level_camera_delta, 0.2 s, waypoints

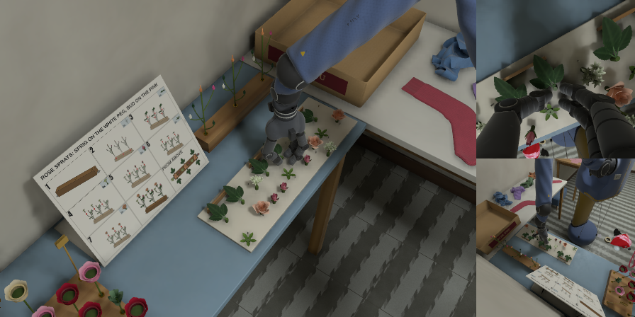R 130 1150 912, 5 100 -3, 92 -3 38, 11, tips 0 -17 177, 15 16 178, -15 17 178. Base. Camera 1183, 0 78 62, 100 0 0

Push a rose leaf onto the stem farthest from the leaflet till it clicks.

R498500502500500500491t500505500i500495500m500494500 B500500500
